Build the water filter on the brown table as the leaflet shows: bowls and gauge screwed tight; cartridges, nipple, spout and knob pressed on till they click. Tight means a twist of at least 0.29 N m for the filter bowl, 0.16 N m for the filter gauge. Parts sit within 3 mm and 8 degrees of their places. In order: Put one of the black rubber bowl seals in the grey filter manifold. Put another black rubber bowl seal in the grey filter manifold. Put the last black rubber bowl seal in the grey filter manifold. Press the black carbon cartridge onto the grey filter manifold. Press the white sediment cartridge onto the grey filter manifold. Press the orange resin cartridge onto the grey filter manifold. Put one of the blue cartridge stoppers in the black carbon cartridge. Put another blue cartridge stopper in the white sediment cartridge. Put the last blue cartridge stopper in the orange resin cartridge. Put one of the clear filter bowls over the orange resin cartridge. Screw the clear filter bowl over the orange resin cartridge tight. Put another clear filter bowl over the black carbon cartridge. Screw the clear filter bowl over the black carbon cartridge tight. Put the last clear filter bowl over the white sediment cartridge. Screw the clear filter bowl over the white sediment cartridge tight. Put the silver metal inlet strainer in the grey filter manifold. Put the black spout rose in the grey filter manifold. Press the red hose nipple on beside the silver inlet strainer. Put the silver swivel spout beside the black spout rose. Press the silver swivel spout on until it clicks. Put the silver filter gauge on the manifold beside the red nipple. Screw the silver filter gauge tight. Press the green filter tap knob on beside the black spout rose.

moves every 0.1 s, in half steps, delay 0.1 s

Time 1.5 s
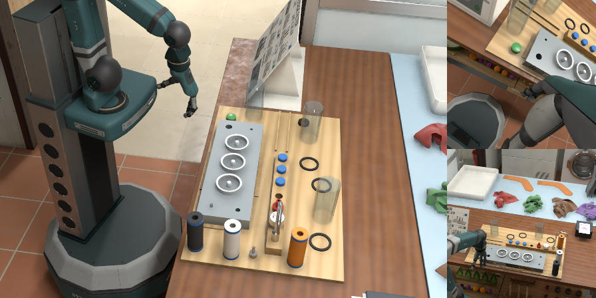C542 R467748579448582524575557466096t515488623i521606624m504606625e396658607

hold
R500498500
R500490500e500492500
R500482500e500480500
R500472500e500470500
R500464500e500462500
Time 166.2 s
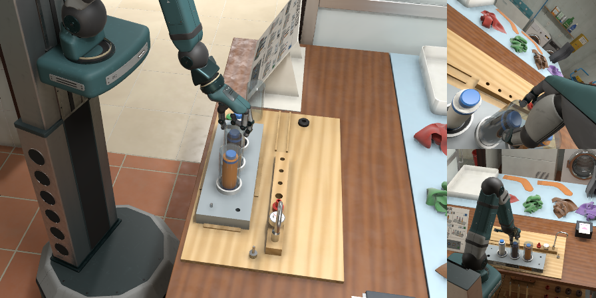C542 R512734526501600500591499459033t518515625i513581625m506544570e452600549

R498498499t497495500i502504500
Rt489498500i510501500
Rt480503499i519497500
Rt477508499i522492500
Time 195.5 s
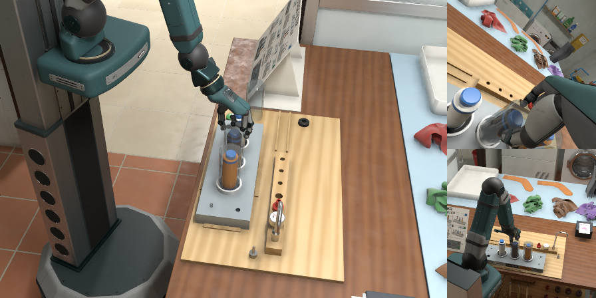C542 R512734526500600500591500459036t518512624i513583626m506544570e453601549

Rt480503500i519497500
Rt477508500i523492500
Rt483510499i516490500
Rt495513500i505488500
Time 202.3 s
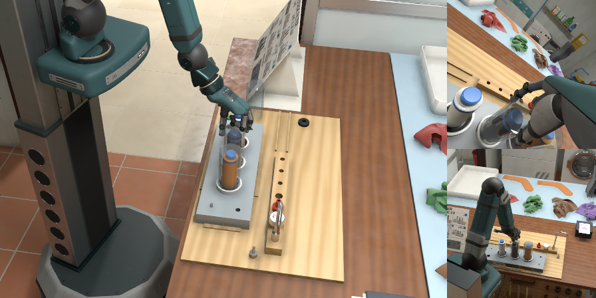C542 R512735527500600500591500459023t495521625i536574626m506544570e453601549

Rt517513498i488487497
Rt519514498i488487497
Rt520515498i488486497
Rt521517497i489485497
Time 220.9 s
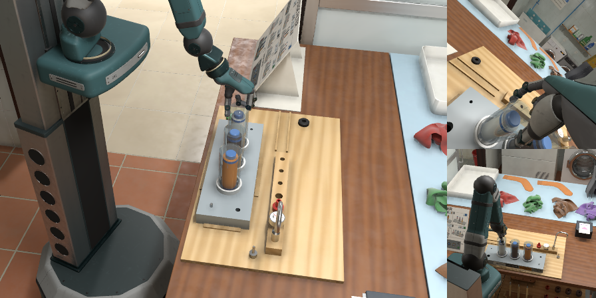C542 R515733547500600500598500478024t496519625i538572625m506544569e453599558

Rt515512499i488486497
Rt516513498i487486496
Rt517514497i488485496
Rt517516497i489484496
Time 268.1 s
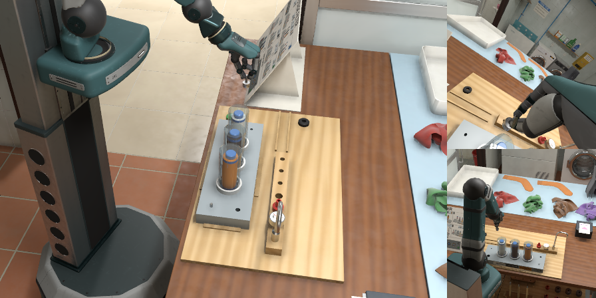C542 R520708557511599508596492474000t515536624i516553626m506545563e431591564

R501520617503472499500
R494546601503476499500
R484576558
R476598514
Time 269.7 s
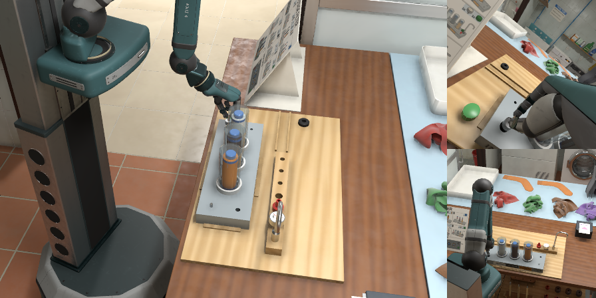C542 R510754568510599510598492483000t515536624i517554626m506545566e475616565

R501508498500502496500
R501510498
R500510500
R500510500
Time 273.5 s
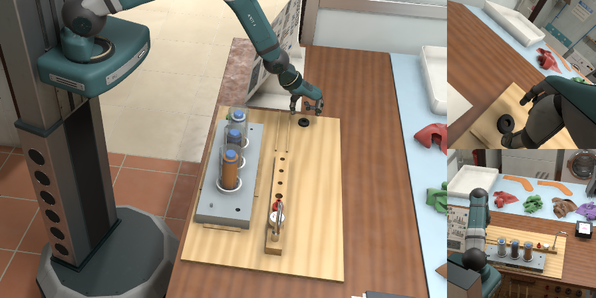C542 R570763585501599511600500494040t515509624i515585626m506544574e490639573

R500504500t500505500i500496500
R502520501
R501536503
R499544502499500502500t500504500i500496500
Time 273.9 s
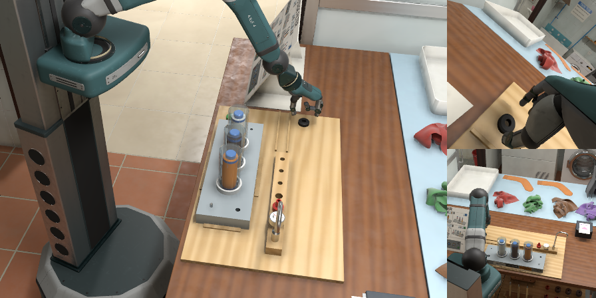C542 R570764585501599511600500494035t515513624i515582626m506544574e490640573

R500538500i500495500
R500524500t500503500
Rt500504500i500494500
R498502499500500500500t500504500i500495500
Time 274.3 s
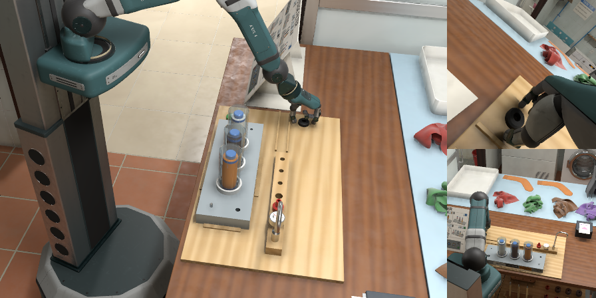C542 R571771586500599511600500494029t515516624i515577626m506544574e493646574

Rt500504500i500494500
Rt500504500i500493499
Rt500504500i500493499
Rt500504500i500493499
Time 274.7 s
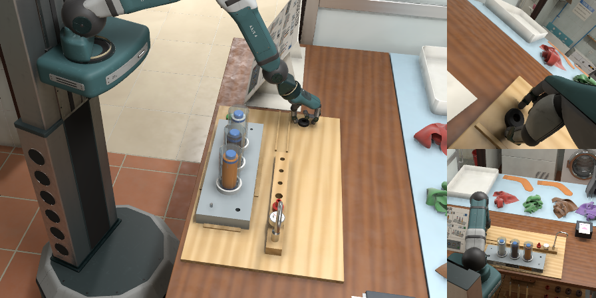C542 R571771585501599511600500494023t515521624i515574626m506544574e493646574

Rt500504500i500495500
Rt500501500i500499500
Rt500504499i500497499m500500499
Rt500510498i501492498m500500497
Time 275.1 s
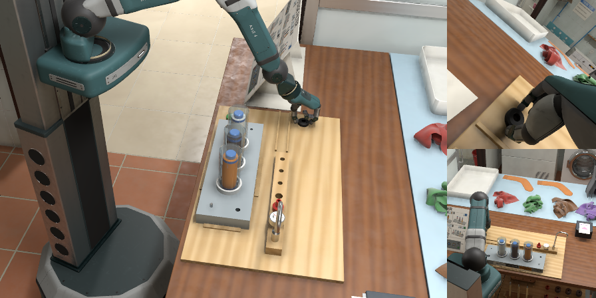C542 R570771585500599511600500494019t516522625i515569625m506544574e493646574

Rt500514497i501488497
R500498500i501490498m500500497
R500478496t500515497i501489498m500500497
R497456485500502500500t501514497m500500497
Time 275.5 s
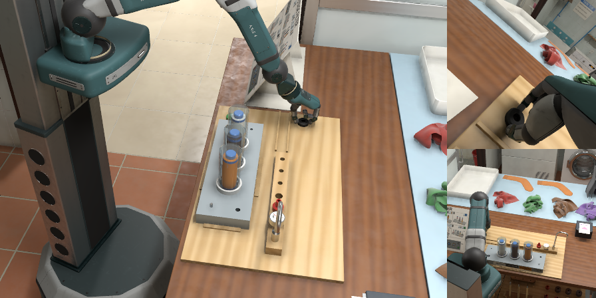C542 R570771585500599511600501494017t515524624i515568625m506544571e492646574

R488442453500508500500t501513497i502488497m500500497
R478444422500514500500t501512497m500500497
R474452401500518500500
R471462395500520500500m500500497
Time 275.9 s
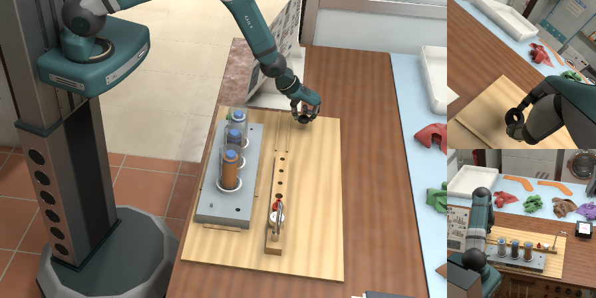C542 R567760574501599511599500487016t515525624i516568625m506544567e489637569

R470466392500520500500
R471466391500520500500
R472466389499520502500m500501498
R471468388499520502500
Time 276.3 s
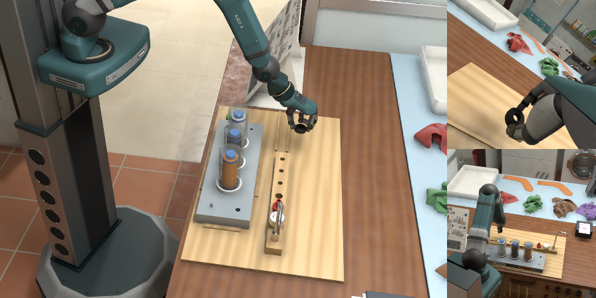C542 R562753552503599510596500473016t515525624i516568625m506544564e484628559

R470468390500522500500
R467468390500522500500
R463466390500522500500
R459466392499520502500
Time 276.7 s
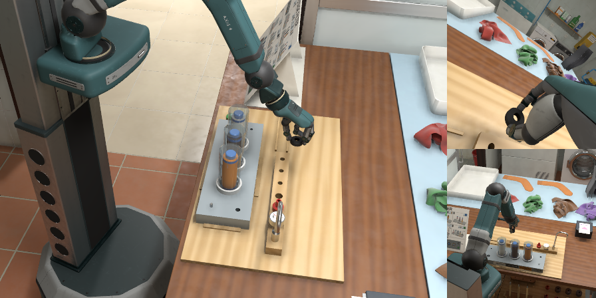C542 R555746530505599510591500458017t515525624i516568625m506545563e478622549

R452466396499520502500
R446466399500520500500
R437466403500522500500
R431468408500522500500
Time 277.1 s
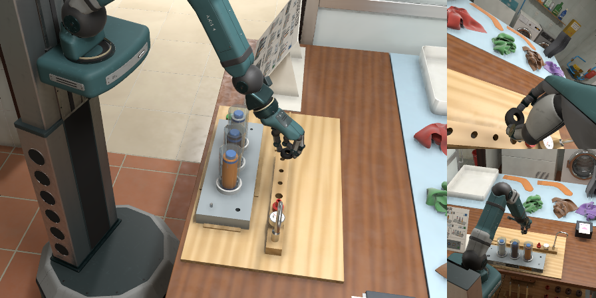C542 R543738507506599509582500443017t515525624i516568625m506545563e468615539

R422468415500522500500
R417470421499520502500
R413476423499522502500
R414490426500522500500
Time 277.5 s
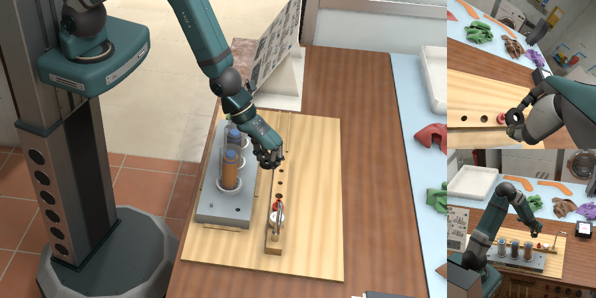C542 R527732491508599508572500431017t515525624i516568625m506545563e457609534

R428532441500518500500
R447574460499512502500
R468604479499506502500t502512498
R483608493
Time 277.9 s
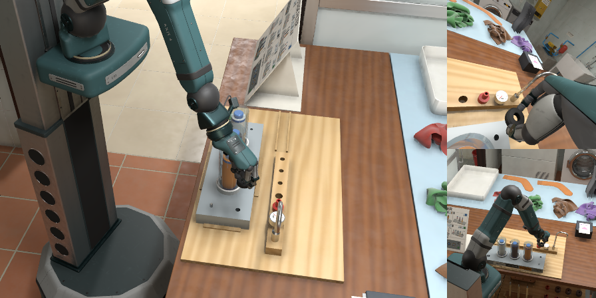C542 R516741483508599507565500424017t515525624i516568625m506545563e456612529

R491594499
R495572501
R497540501
R497514501
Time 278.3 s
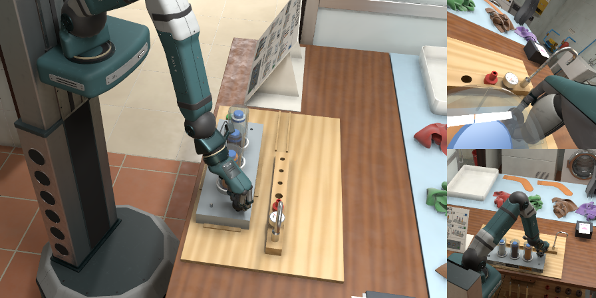C542 R515759483508599507565500424017t516524625i516568625m506545563e464625521

hold
hold
hold
R500504500
R497508501502502501500
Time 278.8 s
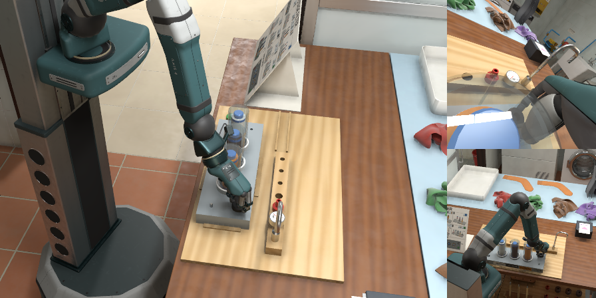C542 R515760483508599507565500424017t516524625i516568625m506545563e465626520

R497508501
R499506502
R500504500
R500504500
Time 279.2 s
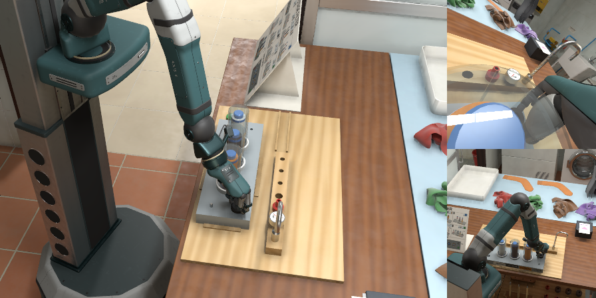C542 R514761483508599507565501424017t516524625i516568625m506545563e465627519

R500506500
R500506500
hold
hold
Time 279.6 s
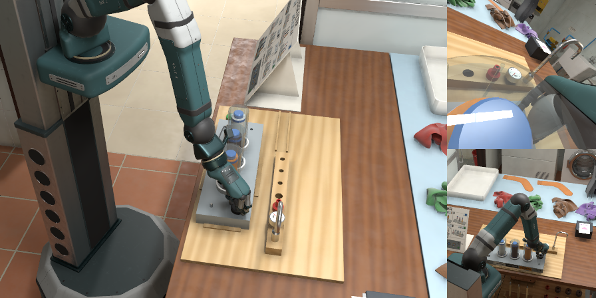C542 R514762483508599507565501424017t516524625i516568625m506545563e466628519

R500500500t501510498i501491498
R500498500t500503499i500497499
Rt500499500i500501500
R500494500t500497500i500503500
R500474500t500495500i500505500
R502452501t499491500i500509500m500499505
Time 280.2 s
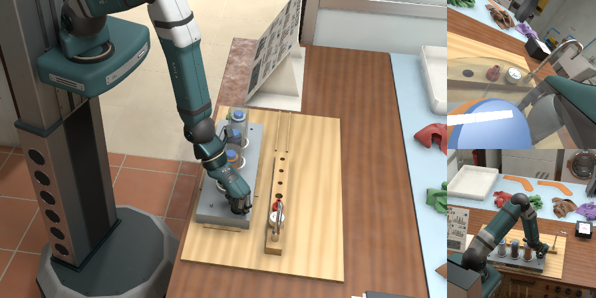C542 R514762483508599507565501424020t516522625i515570625m506545563e466627519

R514432504497496501500t499494500i500507500m500498507
R530426504496490500500m500498508
R558450508494482503500m500500506
R579484512491476504500m500501504
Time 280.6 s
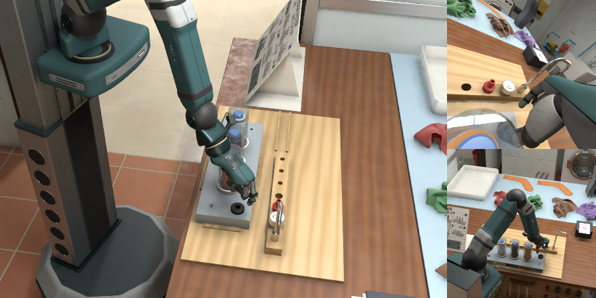C542 R517749483508600506567499426030t515515625i515578625m506543570e462619524

R590512513491474504500
R587524514489474503500
R572524512490478501500t500501500m500500501
R552520510493484500500
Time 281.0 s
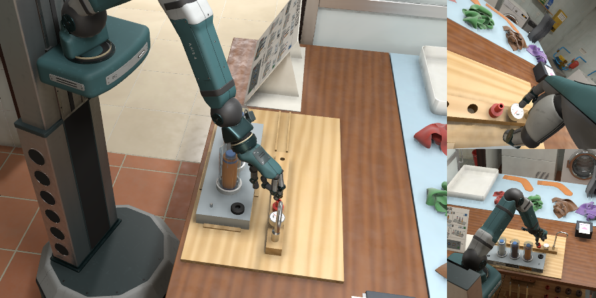C542 R534750485504600500579497439031t515515625i515578625m506544573e468624527

R531512507
hold
hold
hold
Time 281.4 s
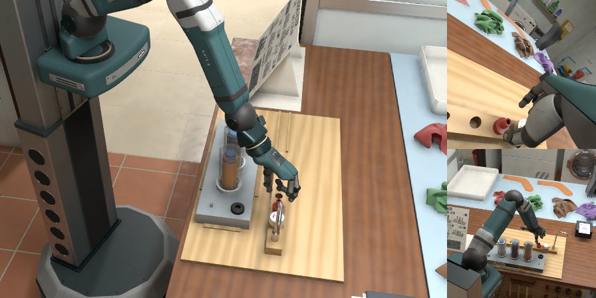C542 R541752486504600497583496445030t515516625i515578625m506544574e472628527

hold
R500518500t500505500i500495500
R498536499
R500544500t500505500i500495500
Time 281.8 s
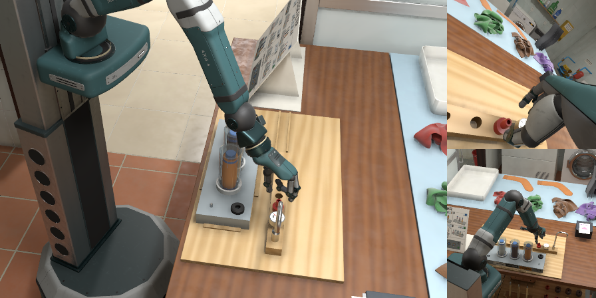C542 R541754486504600497583495445029t515517625i515577625m506544574e473629527

R500538500t500505500i500495500
R500522500t500504500
Rt500504500i500495500
Rt500505500i500495500
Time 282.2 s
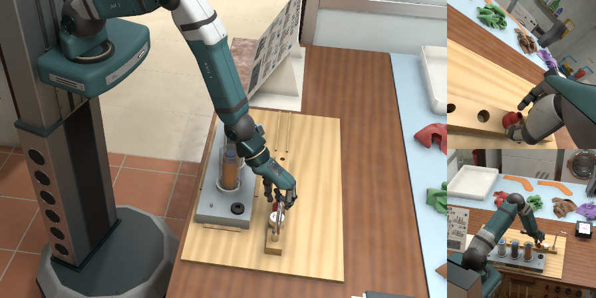C542 R541761486504600497583495445019t516523625i516570625m506544574e475634525

Rt500505500i500495500
Rt500505500i500495500
Rt500505500i500495500
Rt499505500i500495500
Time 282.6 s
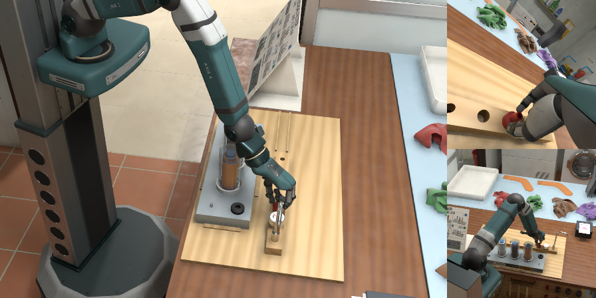C542 R541761486504600497583495445011t516528625i516565625m507544574e475634525

Rt499505500i500495500
Rt499505500i500495500
Rt500502499i500499499
Rt501506498i501494498m500500499
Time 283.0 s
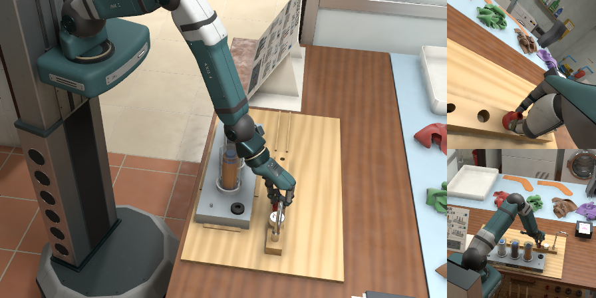C542 R541761486504600497583495445004t515533625i515560626m507544574e475634525

R500502500t501511496i502490496m500500497
Rt501514496i502487496
Rt501513496m500500497
R500498500m500500497
R500484500m500500497
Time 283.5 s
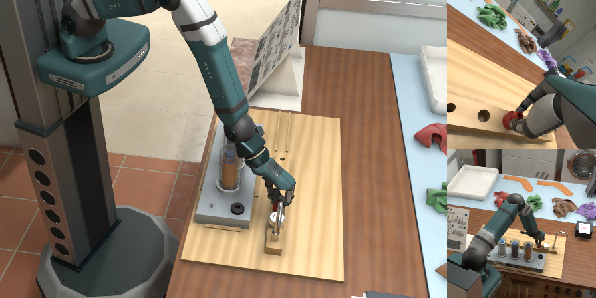C542 R541761486504600497583495445002t515534624i516559625m507544571e475634525

R500470504m500500497
R507458527500494500500
R517456554500488500500m500500497
R529460582500484500500
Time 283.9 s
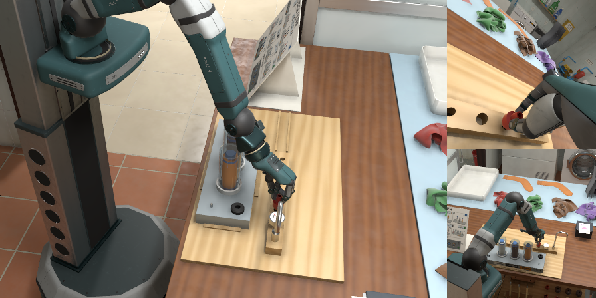C542 R541756488504600498584495446003t515534624i516559625m507544568e474630527

R533466598502482501500
R532470607502480501500m500500497
R533474610500478500500
R528474611500478500500
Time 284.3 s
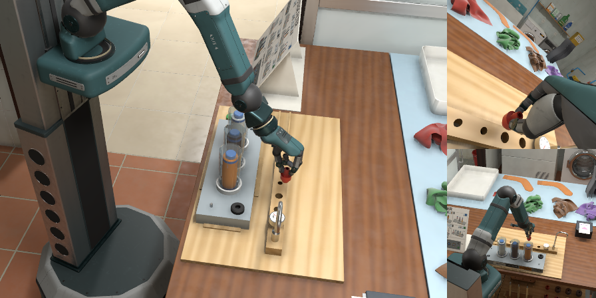C542 R547748507504600498590496457003t515534624i516559625m507544565e474623537

R519472613500478500500m500501499
R502472615502480501500
R484470611502480501500
R462468605500482500500
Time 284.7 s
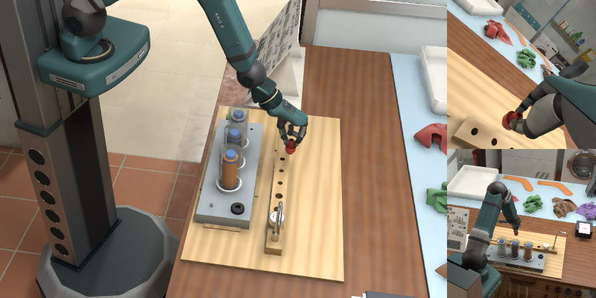C542 R551743529504600498596496472003t515534624i516559625m507545563e474618548

R443470597500484500500
R429470586502486501500
R416472576502488501500
R408474566502488501500
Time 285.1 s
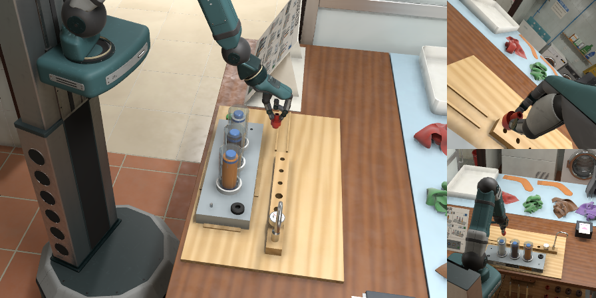C542 R540736549504600499599495484003t515534624i516559625m507545563e466608558

R405480563502488501500
R405494560502488501500
R408512558502488501500
R427548545502490501500
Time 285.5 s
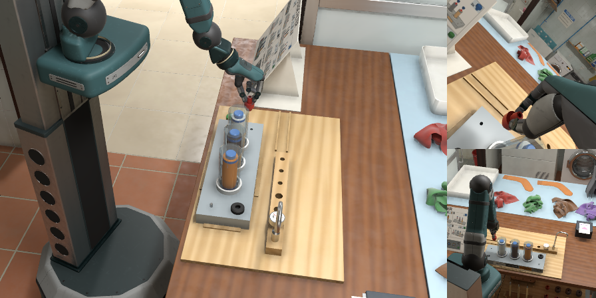C542 R521732562505600499600495492003t515534624i516559625m507545563e455600563

R452578530502492501500
R476586516
R493570508
R498540503
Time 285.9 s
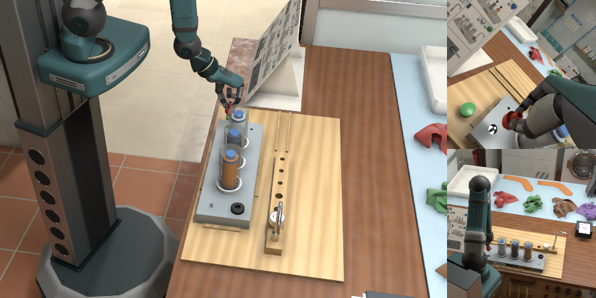C542 R510748569504600500600496498003t515534624i516559625m507545563e469610566

hold
hold
hold
R500502500
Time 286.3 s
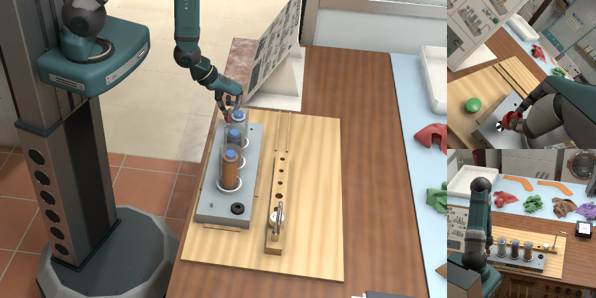C542 R509751569504600500600496498003t515534624i516559625m507545563e471612566

R500506500499498497500
R500510500
R500510500
R500510500
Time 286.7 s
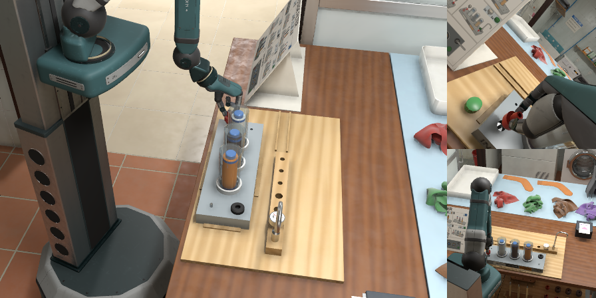C542 R509752569506600500600494498003t515534624i516559625m507545563e472613566

R500512500
R501512498
R501512498
R498512499
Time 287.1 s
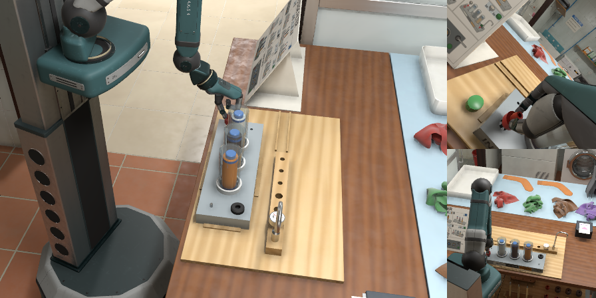C542 R510755569506600500600494498003t515534624i516559625m507545563e474615566

R498512499
R500510500
R500512500
R500512500
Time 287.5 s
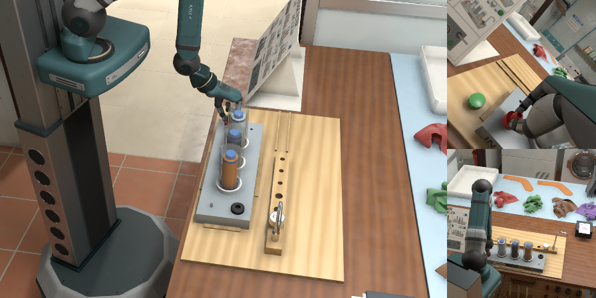C542 R510757569506600500600494498003t515534624i516559625m507545563e476618566

R500512500
R500512500
R500512500
R500516500500500500500
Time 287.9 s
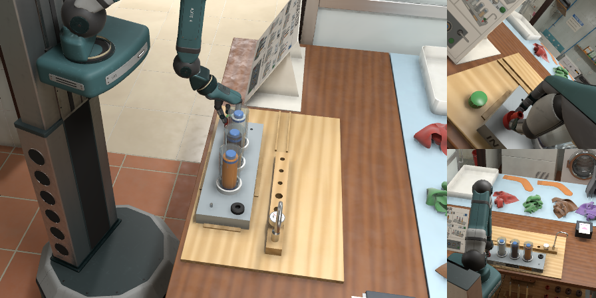C542 R510759569506600500600494498003t515534624i516559625m507545563e478620566

R500520500
R500520500
hold
R503502499500500500500
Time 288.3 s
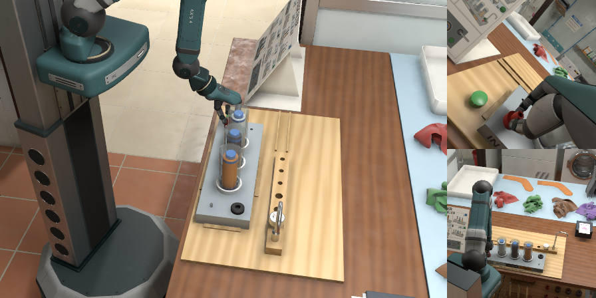C542 R509759569507600500600493498003t515534624i516559625m507545563e479621566

hold
hold
hold
hold
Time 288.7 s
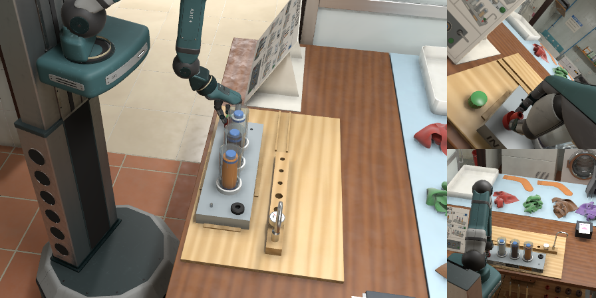C542 R510759569507600500600493498003t515534624i516559625m507545563e478620566

hold
R500502500t501508498i501493498
Rt500501500i500499500
R500500500t500498500i500502500
R500494500t500496500i500504500
R500470500t500492500i500508500m500500502
R501440498t500490500i499511500m500501504
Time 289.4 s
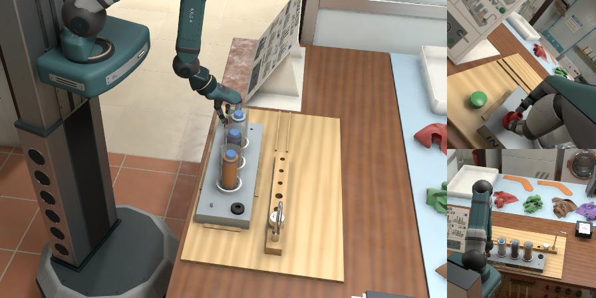C542 R510759569507600500600493498007t515531624i516561625m507545563e478620566

R501412494t500493500i499508500m500498507
R508398486497502501500m499500506
R518398469497504501500i500501500m499500505
R530408453493506500500m500499504
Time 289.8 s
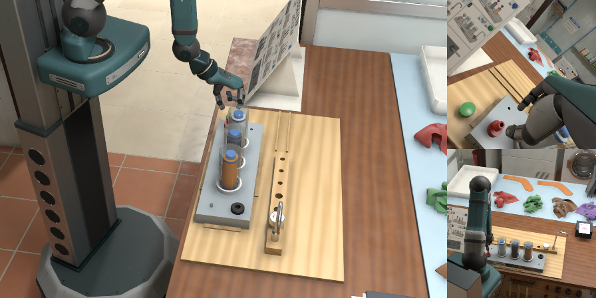C542 R510742568507600499600493498020t515523624i515571625m507544569e462605565

R540422435491506499500m500499504
R547432423489506498500m500500502
R551442416488506500500m500500501
R552446412488506500500
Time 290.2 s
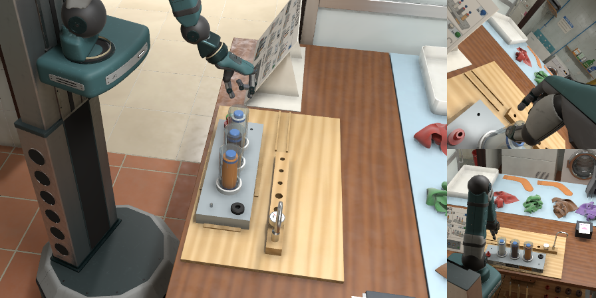C542 R518725556507600493600493494020t515522624i515571626m506543574e447596562

R551450409487504499500
R549448408487504499500
R545448408487504499500
R540448405487504499500
